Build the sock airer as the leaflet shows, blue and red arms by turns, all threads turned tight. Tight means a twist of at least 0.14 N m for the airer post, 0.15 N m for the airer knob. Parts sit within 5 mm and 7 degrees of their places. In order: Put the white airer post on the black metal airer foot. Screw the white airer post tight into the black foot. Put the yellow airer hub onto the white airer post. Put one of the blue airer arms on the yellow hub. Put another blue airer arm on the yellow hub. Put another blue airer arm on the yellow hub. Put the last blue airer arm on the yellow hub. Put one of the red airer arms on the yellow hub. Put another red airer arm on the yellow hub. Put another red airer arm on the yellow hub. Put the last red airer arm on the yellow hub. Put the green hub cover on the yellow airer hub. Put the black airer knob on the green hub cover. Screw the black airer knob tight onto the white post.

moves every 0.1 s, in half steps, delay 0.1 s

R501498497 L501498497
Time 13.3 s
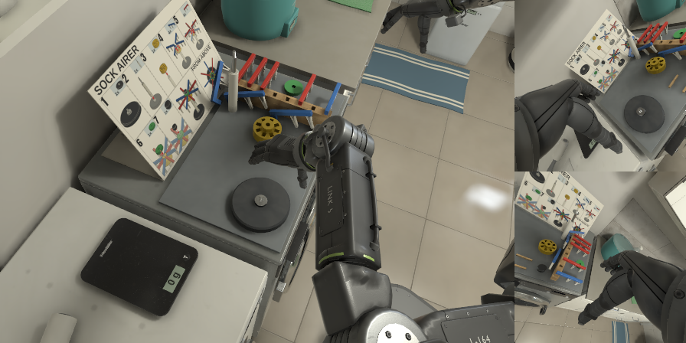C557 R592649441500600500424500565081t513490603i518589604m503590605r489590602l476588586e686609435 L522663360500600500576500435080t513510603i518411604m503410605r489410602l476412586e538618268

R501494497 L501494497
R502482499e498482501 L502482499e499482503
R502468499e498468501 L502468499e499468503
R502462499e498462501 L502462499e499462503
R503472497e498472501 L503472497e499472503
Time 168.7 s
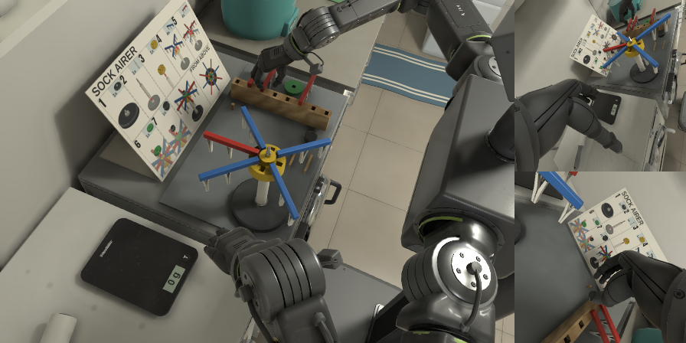C557 R519692446500599512400499506021t512522605i520556605m505556605r492534555l482533550e611636470 L504648304504600492550492414080t513510603i518411604m503410605r489410602l476412586e544634227

R513588628508562498500e497528499
R512576608506548498500e493522498
R511560585506534498500e491512499
R509538552504520499500e491510499
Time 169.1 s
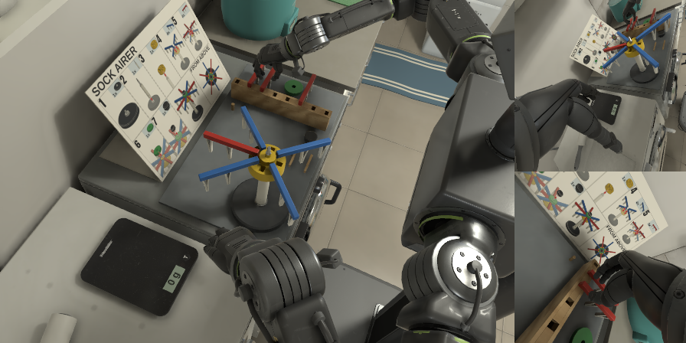C557 R520705465505599513406500535021t512522605i520556605m505556605r492534555l482533550e611640469 L504648305504600492550492414080t513510603i518411604m503410605r489410602l476412586e544633227

R504518526
hold
hold
hold
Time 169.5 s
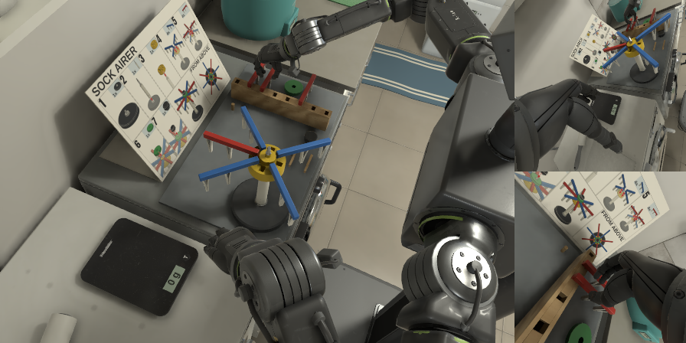C557 R521707469506599514408500539021t512522605i520556605m505556605r492534555l482533550e610641469 L504648304504600492550492414080t513510603i518411604m503410605r489410602l476412586e544633227

hold
hold
hold
R501500497
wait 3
R502512499
R503524501
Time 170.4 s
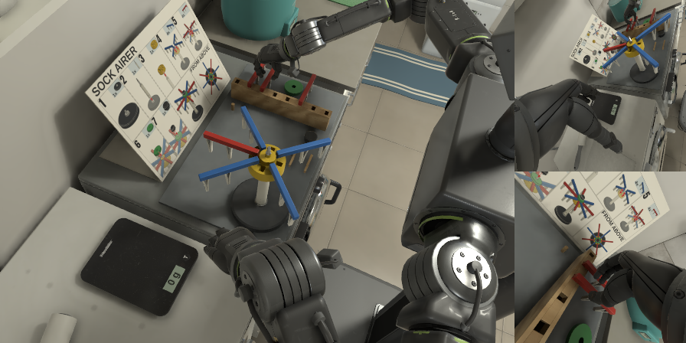C557 R520707468506599515408500539021t512522605i520556605m505556605r492534555l482533550e610641469 L504648304504600492550491414080t513510603i518411604m503410605r489410602l476412586e544633227

R503536503
R503538503
R503528503
hold
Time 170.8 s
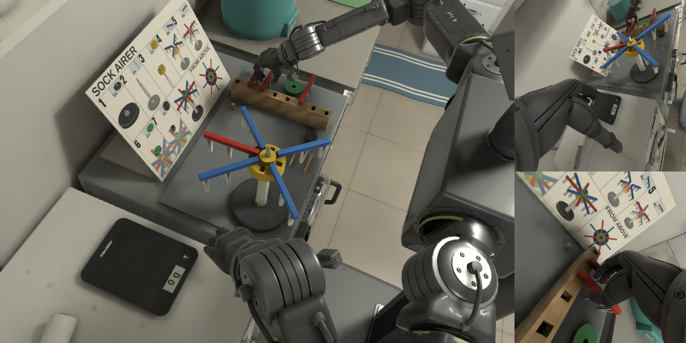C557 R521713469506599514408500539021t512522605i520556605m505556605r492534555l482533550e609643469 L504648304504600492550492414080t513510603i518411604m503410605r489410602l476412586e544633227

hold
hold
hold
Rt500505500i500496500m500496500
hold
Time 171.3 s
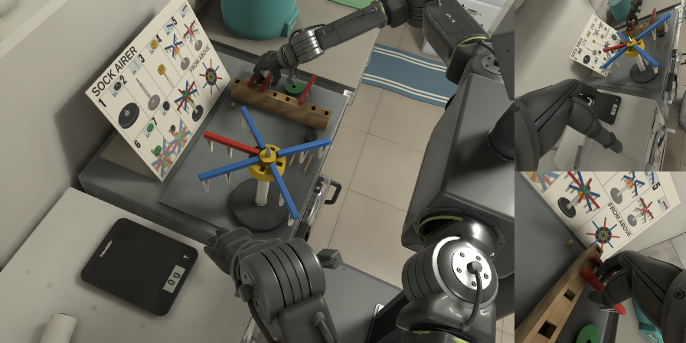C557 R521714469506599514408500539021t512522605i520556605m505556605r492534555l482533550e609643469 L504648304504600492550492414080t513510603i518411604m503410605r489410602l476412586e544633227

Rt500505500i500496500m500496500
Rt500505500i500496500m500495500
Rt500505500i500496500m500501500
Rt500505500i500501500
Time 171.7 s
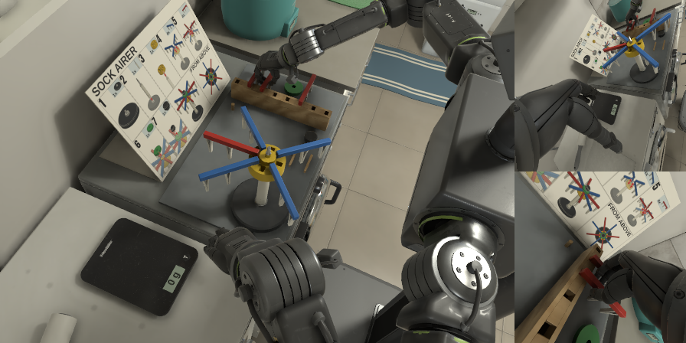C557 R521714469506599514408500539010t513529605i520552605m505551605r492534555l482533550e609643469 L504648304504600492550491414080t513510603i518411604m503410605r489410602l476412586e544633227

Rt500503499i499498499m500497499
Rt501507497i499495498m500494498r500500498l500500498
Rt502511495i499491497m500492497l501500498
Rt502512496i499492498r500500497l501500498
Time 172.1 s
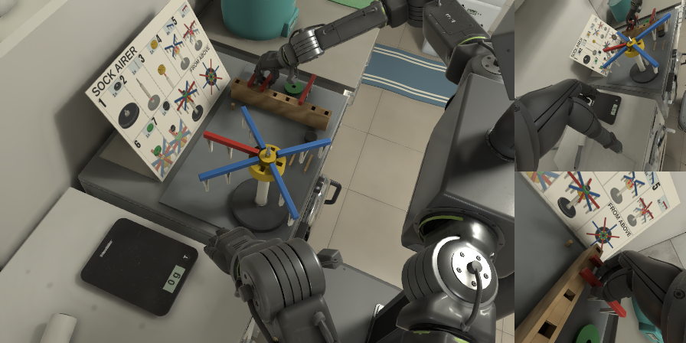C557 R521714469506599514408500539008t513530604i520552605m505551605r492534554l482533549e609643469 L504648304504600492550491414080t513510603i518411604m503410605r489410602l476412586e544633227

R502488499t501512496l501500498
R502468499r500500498
R502438493r500500498l500500498
R502410480502500499500r500500498l500500498
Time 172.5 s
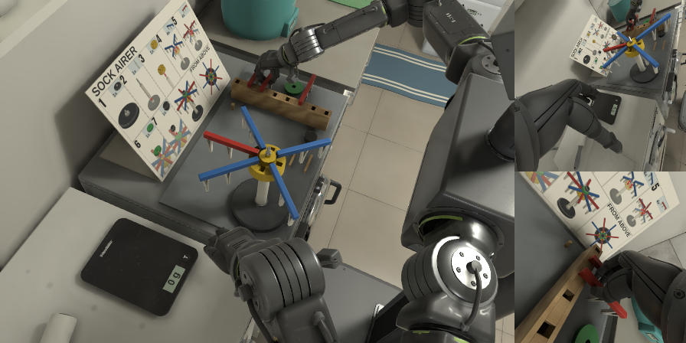C557 R521711469506599514408500539008t513530604i520551605m506550605r492534552l483533547e610642469 L504648304504600492550491414080t513510603i518411604m503410605r489410602l476412586e544633227

R503396451501498496500
R501394413501498491500r500500498l500501498e479460501
R499398380503498489500e456458495
R496406358501500485500e429442490
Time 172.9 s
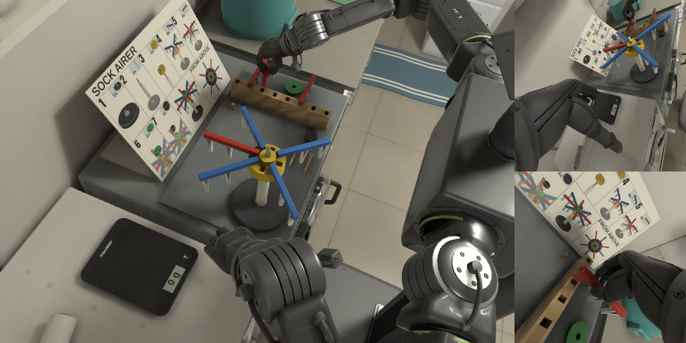C557 R521695460508599515408502538007t513530604i520550605m506550605r492534550l482534544e609636469 L504648304504600492550491414080t513510603i518411604m503410605r489410602l476412586e544633227

R496414348501500483500i499494498r500501498l500501499e406418478
R495418344502500480500e393386463
R497422343502500480500e383362439
R497424343504500480500e383346414
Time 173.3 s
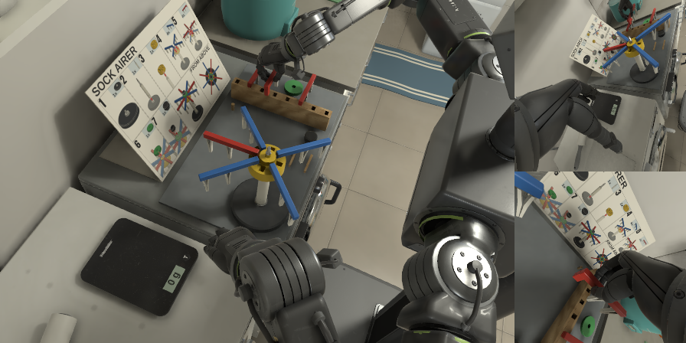C557 R520682436516597516408509538007t513530604i520550605m506550605r492535548l482535543e593621464 L504648304504600492550491414080t513510603i518411604m503410605r489410602l476412586e544633227

R497424343504500480500r500501499e392340388
R497426343505502482500e404340363
R499432343503502484500e424350344
R500442346502502487500e439368335
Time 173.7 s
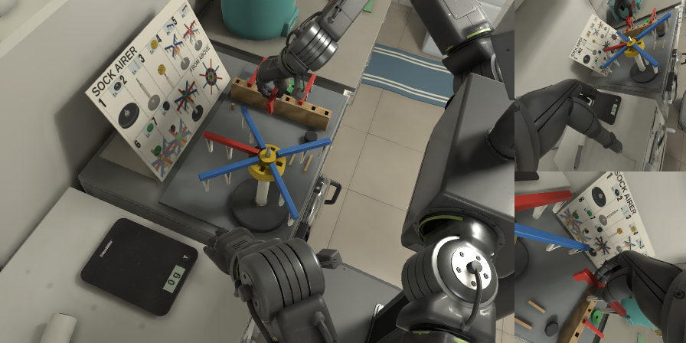C557 R520670411526595519409517538007t512530604i520550605m506550605r492535547l482535543e577595444 L504648304504600492550491414080t513510603i518411604m503410605r489410602l476412586e544633227

R502470371501502489500e453408357
R504506410e461456401
R505528452e470490447
R505526482
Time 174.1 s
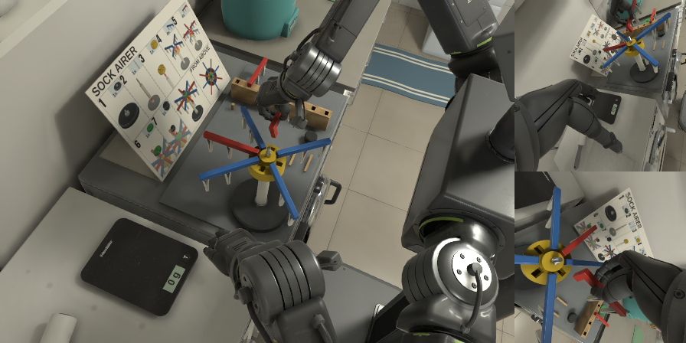C557 R521666391532593520411522540007t512530604i520550605m506550605r492535547l482535543e571584425 L504648304504600492550492414080t513510603i518411604m503410605r489410602l476412586e544633227

hold
hold
hold
hold
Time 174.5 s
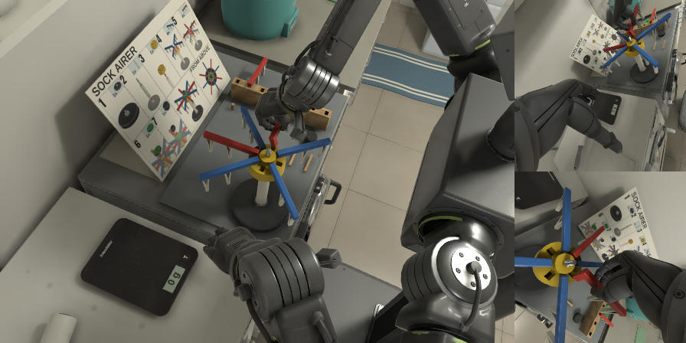C557 R521668390532593519411522540007t512530604i520550605m506550605r492535547l482535543e570585424 L504648304504600492550491414080t513510603i518411604m503410605r489410602l476412586e544633227

R502510499497498503500
R500518500494496506500
R501520502
R503514501
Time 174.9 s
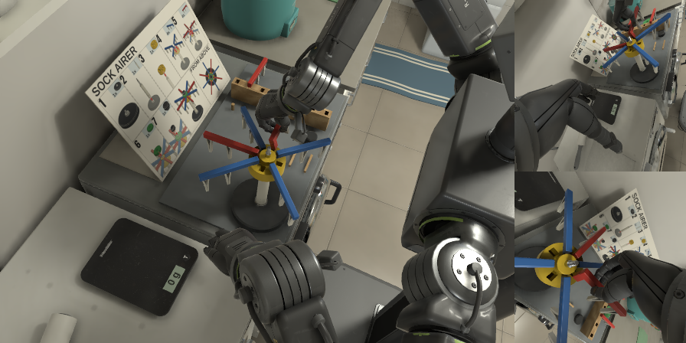C557 R521670389530594518410521538007t512530604i520550605m506550605r492535547l482535543e570586425 L504648304504600492550492414080t513510603i518411604m503410605r489410602l476412586e544633227

R502508499
R500504500
R496502501
R496500501501500502500
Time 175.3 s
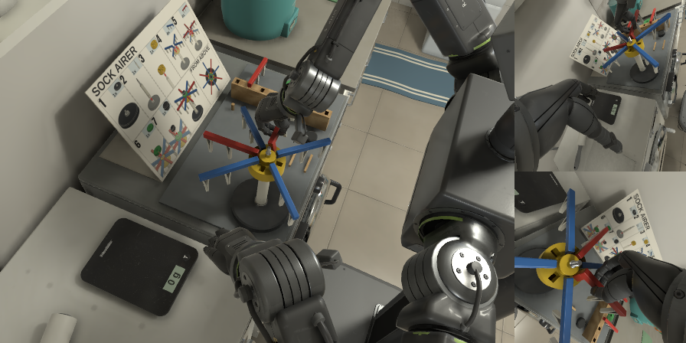C557 R520672389529594517410521537007t512530604i520550605m506550605r492535547l482535543e569586425 L504648304504600492550492414080t513510603i518411604m503410605r489410602l476412586e544633227

R501504502501500508500
R509506501501502515500
R515510501500502525500
R519514500500502532500e506498506
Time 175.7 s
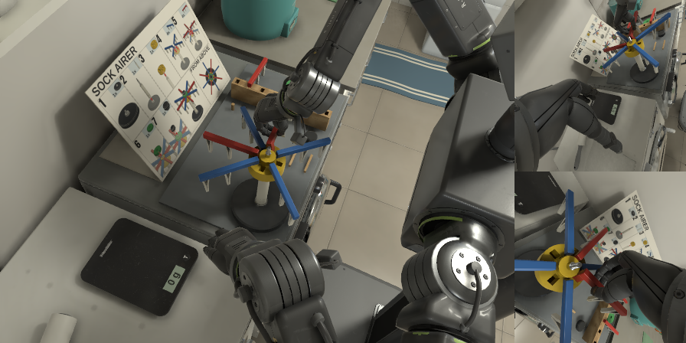C557 R520673389525595517409517538007t512530604i520550605m506550605r492535547l482535543e569586425 L504648304504600492550492414080t513510603i518411604m503410605r489410602l476412586e544633227

R518516498498500532500e501510516
R515518499499500530500t503512496r499501500e495516516
R508518499498498520500
R504516501
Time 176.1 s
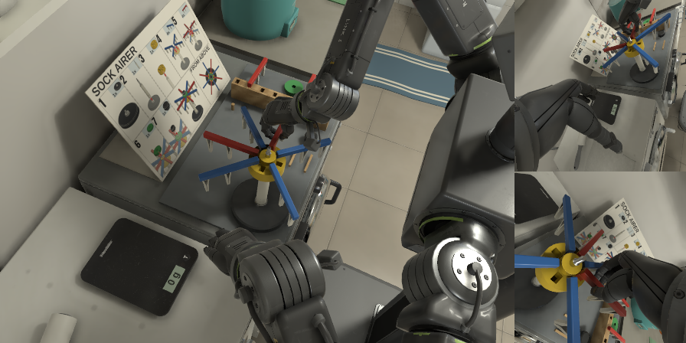C557 R522675389508598517408501538007t513530604i520550605m506550605r491536547l482535543e569587428 L504648304504600492550492414080t513510603i518411604m503410605r489410602l476412586e544633227

hold
hold
R504502501
hold
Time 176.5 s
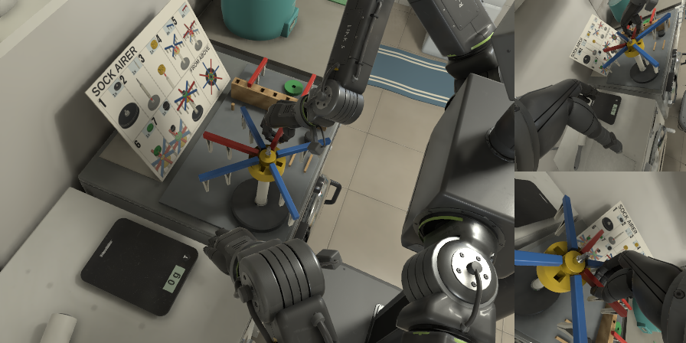C557 R522677389505599516407499537008t513530604i520550605m506550605r491536547l482535543e569588428 L504648304504600492550492414080t513510603i518411604m503410605r489410602l476412586e544633227

hold
hold
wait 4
R495500504500478500500
R484500508500456500500
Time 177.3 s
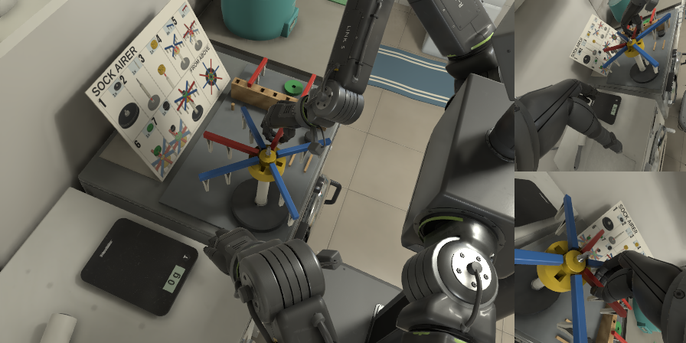C557 R522677389505599516407499537007t513530604i520550605m506550605r491536547l482535543e569588428 L504648304504600492550492414080t513510603i518411604m503410605r489410602l476412586e544633227

R471500509500430500500e531512551
R463500508501414502500m499495499e536516558
R458498501501402502500e535526560
R456498495501398502500e530542566
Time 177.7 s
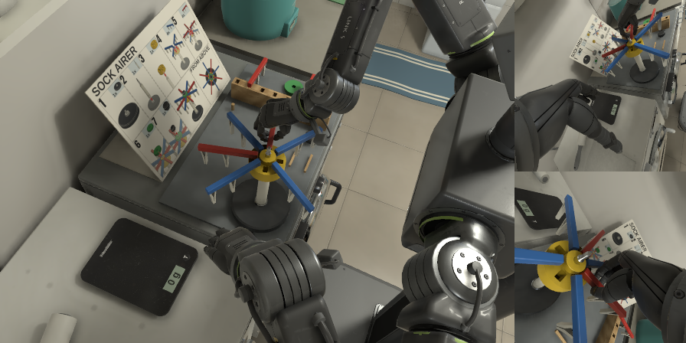C557 R517677390499598517400499500008t513530604i520550605m505550605r491536547l482535543e574591437 L504648304504600492550492414080t513510603i518411604m503410605r489410602l476412586e544633227

R458498488500396500500e519558565
R461500483498396501500e507560553
R463500476498396501500e495566542
R465500469497396503500e482594542
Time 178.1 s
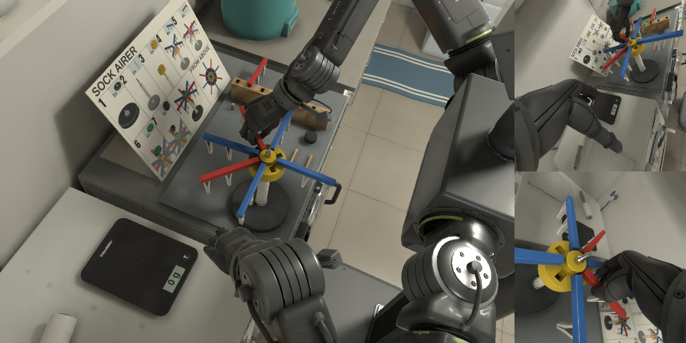C557 R509677388491599514417501444007t512530604i520550605m505550605r491536547l482535543e576599446 L504648304504600492550492414080t513510603i518411604m503410605r489410602l476412586e544633227

R469498464497396503500e470620537
R474500460496396501500e459628524
R484500457496396501500e450620502
R491500454496394499500e443600479
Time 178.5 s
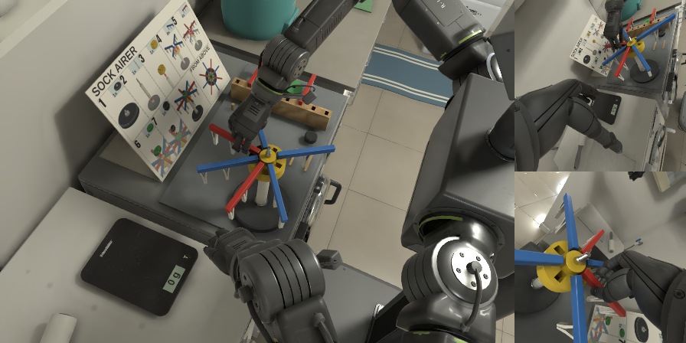C557 R504677382484598507461500408008t513530604i520550605m505550606r491536547l482535543e570618450 L504648304504600492550492414080t513510603i518411604m503410605r489410602l476412586e544633227

R499498452496396499500
R505498452497400499500
R509498457498414501500
R512500467500430500500e457518453
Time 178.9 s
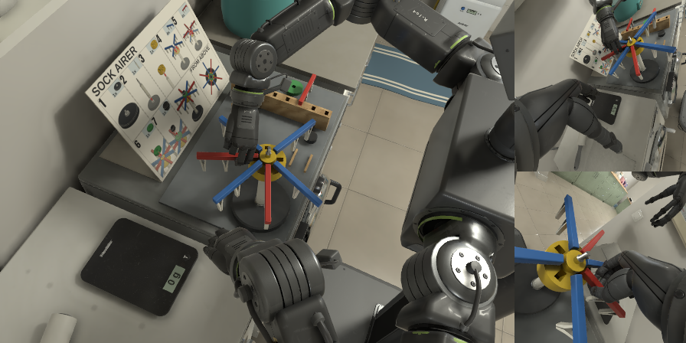C557 R503677374484599496517499401008t513530604i520550605m505550606r491536547l482535543e560629443 L504648304504600492550491414080t513510603i518411604m503410605r489410602l476412586e544633227

R510500480500456500500e472504467
Re482494478
hold
R504498501500498500500
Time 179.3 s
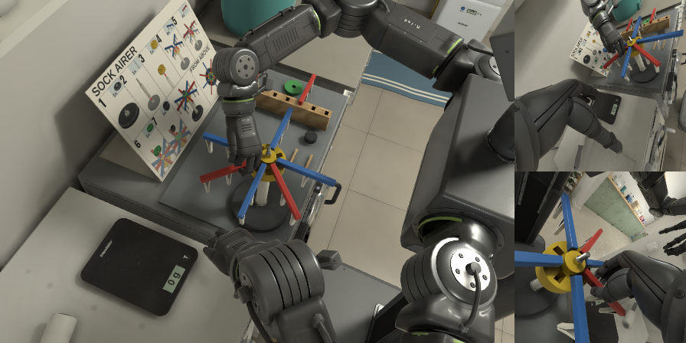C557 R504677371485599492541498409007t512530604i520550605m505550606r491536547l482535543e557629439 L504648304504600492550492414080t513510603i518411604m503410605r489410602l476412586e544633227

hold
hold
Rt501506498i499497499m500497499
Rt499500500i500499500m500499500
Rt500499500i500501500m500501500
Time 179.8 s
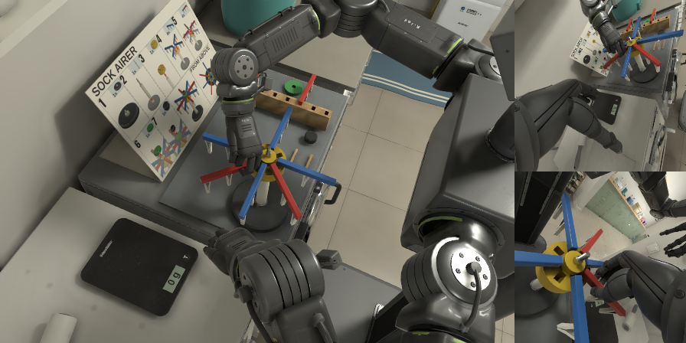C557 R504677371485599492541498409009t512529604i520550605m505550606r491536547l482535543e557629439 L504648304504600492550492414080t513510603i518411604m503410605r489410602l476412586e544633227

Rt500499500i500502500m500502500
Rt501499500i500503500m500503500
Rt501498500i500503500m500503500
Rt501494500i500506500m500506500r500498502l500500501
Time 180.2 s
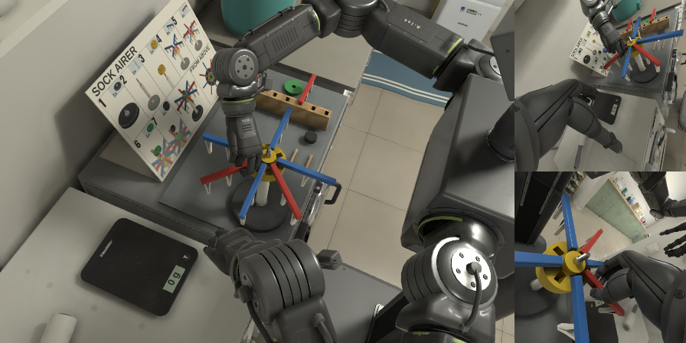C557 R504677371485599492541498409014t512527605i520553605m505553606r491536547l482535543e557629439 L504648304504600492550492414080t513510603i518411604m503410605r489410602l476412586e544633227

Rt500494500i500504500r500498503l501498503
Rr500499506l501498504
Rm500501499r500499505l500499502
Rl500500501
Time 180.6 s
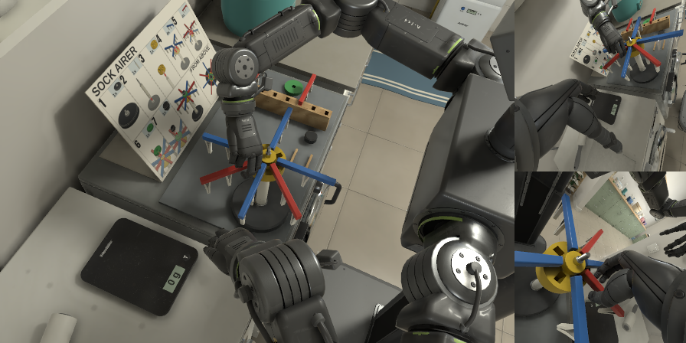C557 R504677371485599492541498409024t512521605i520557605m505558606r491534552l482533547e557629439 L504648304504600492550492414080t513510603i518411604m503410605r489410602l476412586e544633227

Rr500500502l500500501
Rr500500502
Rl500500501
R505488503l500500501
R508468504l500500501
R511452509500502500500l501500501
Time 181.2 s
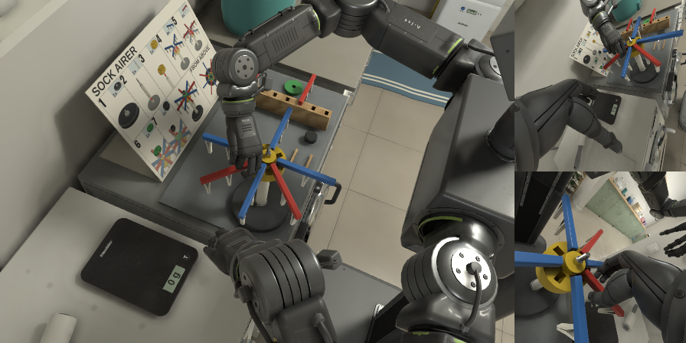C557 R504676371485599492541498409024t512521605i520557605m505558605r491534555l482533548e557628439 L504648304504600492550492414080t513510603i518411604m503410605r489410602l476412586e544633227

R514446517500508500500l501500501
R516456530500514500500
R517472545501520497500l500500501e534478533
R517492566501530497500e547486546
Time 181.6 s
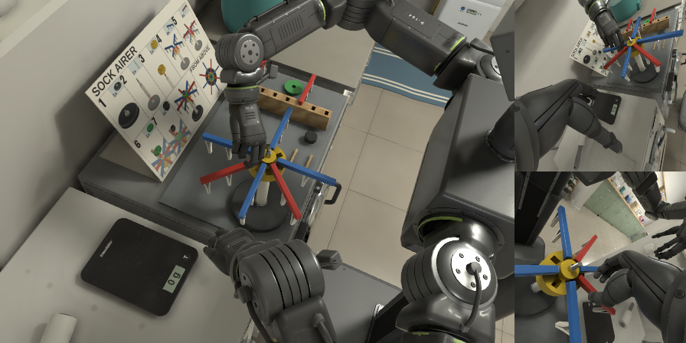C557 R505669374485599492537498407024t512521605i520557605m505558605r491534555l482533549e561625443 L504648304504600492550492414080t513510603i518411604m503410605r489410602l476412586e544633227

R520510586501544496500e564492559
R521528609500562494500e582498570
R523542629500580494500
R523550640499592492500
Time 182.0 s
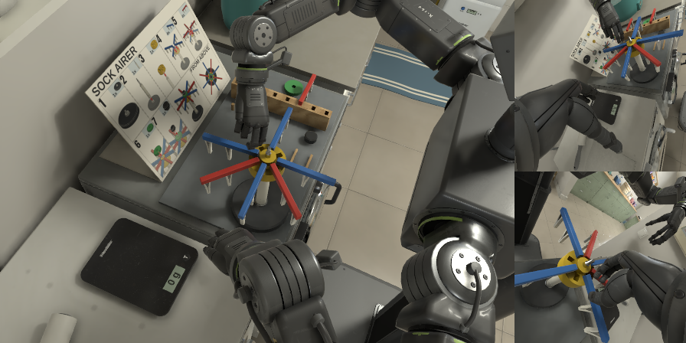C557 R508671388486599497511498401024t512521605i520557605m505558605r491534555l482533550e573624454 L504648304504600492550492414080t513510603i518411604m503410605r489410602l476412586e544633227

R521556641499600490500
R519556635497604490500e600496547
R515556630497606490500
R512554627496606493500
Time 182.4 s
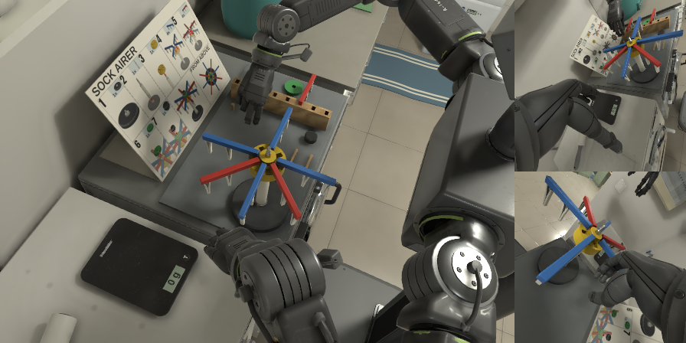C557 R510680411492600503456499410024t512521605i520557605m505558605r491534555l482533550e590624463 L504648304504600492550492414080t513510603i518411604m503410605r489410602l476412586e544633227

R512554627494604494500
R510554627494604494500
R510556632492604494500
R509556636492606496500e537520511
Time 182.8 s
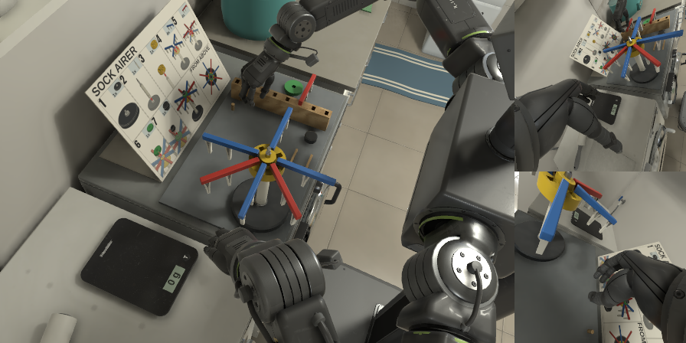C557 R511689432498600502413499450024t512521605i520557605m505558605r491534555l482533550e600624467 L504648304504600492550492414080t513510603i518411604m503410605r489410602l476412586e544633227

R509560642493606498500e531540511
R508560647494600500500
R507560649494592502500
R505556637496576501500
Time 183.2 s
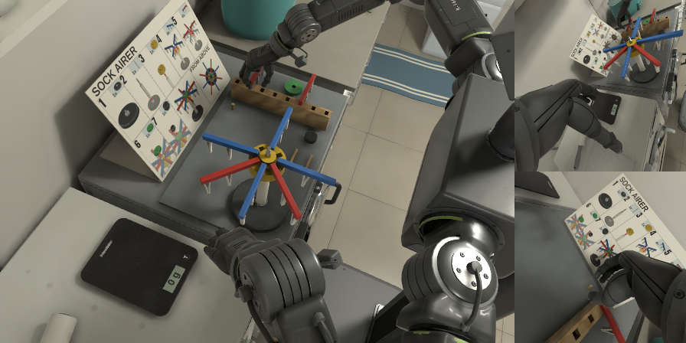C557 R512699455500600497400500506024t512521605i520557605m505558605r491534555l482533550e605630468 L504648304504600492550492414080t513510603i518411604m503410605r489410602l476412586e544633227

R504546614496558501500
R503532581498538501500
R502516546
hold
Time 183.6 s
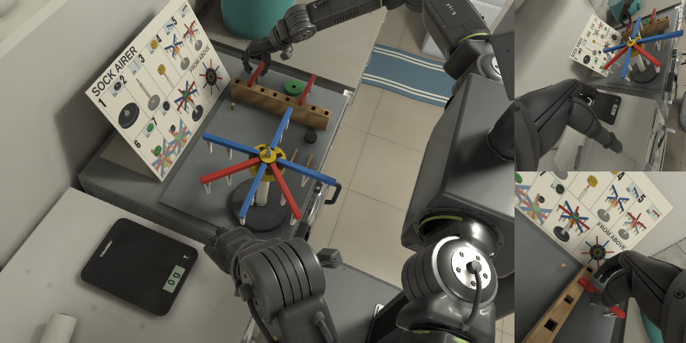C557 R512707473498600494407500537024t512521605i520557605m505558605r491534555l482533550e604634469 L504648305504600492550491414080t513510603i518411604m503410605r489410602l476412586e544633227

hold
hold
hold
hold
hold
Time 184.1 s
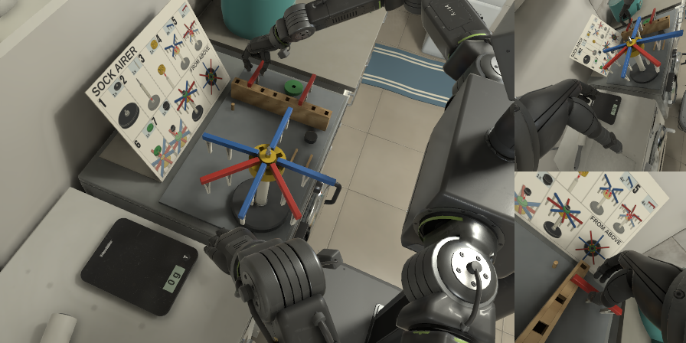C557 R512707474498600495408500539024t512521605i520557605m505558605r491534555l482533550e604634469 L504648304504600492550491414080t513510603i518411604m503410605r489410602l476412586e544633227

R499498498
hold
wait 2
R501512497
R501526497503500501500
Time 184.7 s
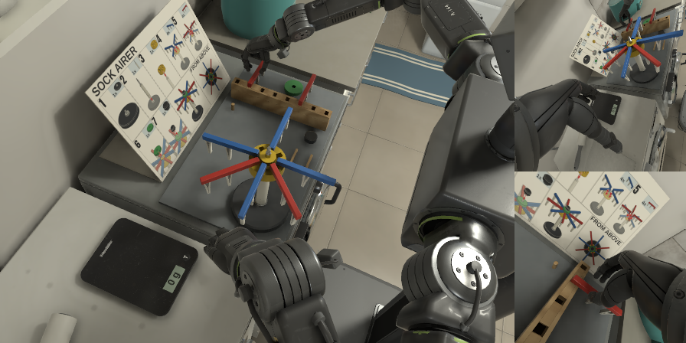C557 R512707474498600495408500539024t512521605i520557605m505558605r491534555l482533550e603634468 L504648304504600492550491414080t513510603i518411604m503410605r489410602l476412586e544633227

R501536496
R501538496e482512497
R501528496
hold
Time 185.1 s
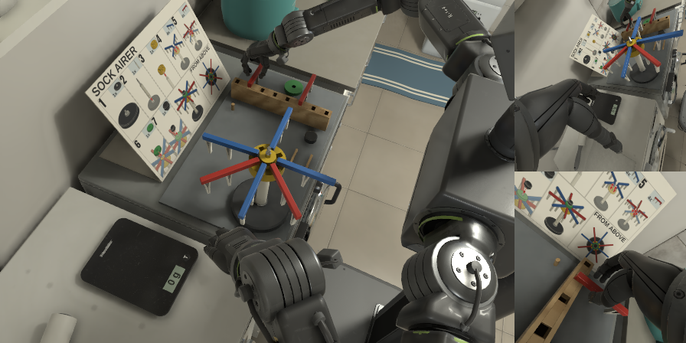C557 R511713473498600496408500539024t512521605i520557605m505558605r491534555l482533550e601636468 L504648304504600492550492414080t513510603i518411604m503410605r489410602l476412586e544633227

hold
hold
hold
Rt500506500i500495500m500496500
hold
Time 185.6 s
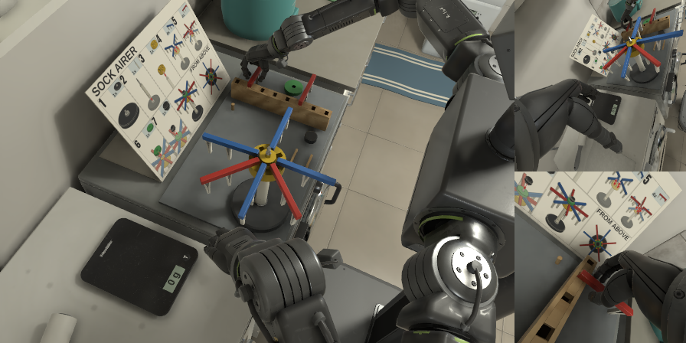C557 R511714473498600496408499539024t512521605i520557605m505558605r491534555l482533550e601636468 L504648304504600492550492414080t513510603i518411604m503410605r489410602l476412586e544633227

Rt500505500i500495500m500496500
Rt500505500i500495500m500496500
Rt500505500i500495500m500496500
Rt500505500m500496500
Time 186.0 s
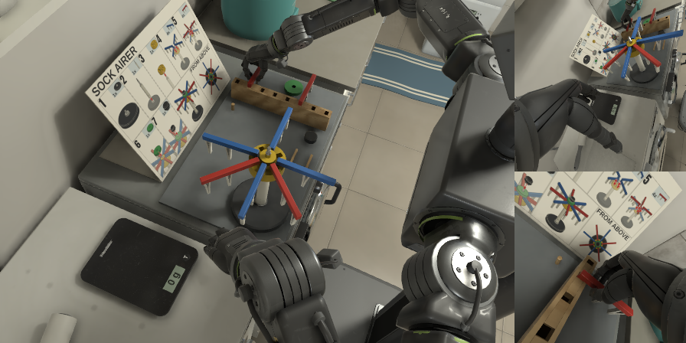C557 R511714473498600496408499539011t512528605i520551606m505552605r491534555l482533550e601636468 L504648304504600492550491414080t513510603i518411604m503410605r489410602l476412586e544633227

Rt500500499i500500499m500496500
Rt500504499i499496499m500499500
Rt501510497i499494499m500498499r500500499l500500499
Rt501515495i498492497m500496497r500500497l501500498
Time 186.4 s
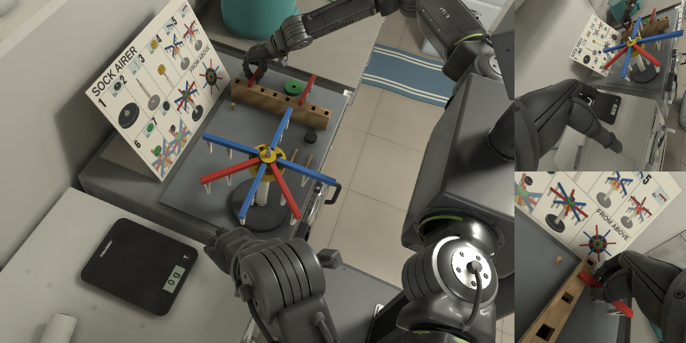C557 R511714473498600496408499539009t513529605i520550606m505551606r491534555l482533550e601636468 L504648304504600492550491414080t513510603i518411604m503410605r489410602l476412586e544633227

R502490499t501515495i498491497m500494497
R502470499l501500498
R501444497500498500500r500500498l501500498
R501416491499496498500t502514495r500500498
